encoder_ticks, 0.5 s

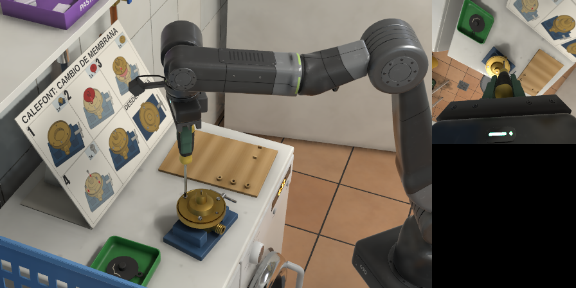R joints 21 31 53 0 95 169, 546 -254 241, 0 0 -100, -17 -99 0, 29. Torso joints 356. Camera 923 725 1152, -31 -68 -66, -91 40 1
2283,2402,2655,2047,3134,3969,29,356

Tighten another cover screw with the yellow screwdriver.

2282,2402,2647,2047,3143,3395,19,356
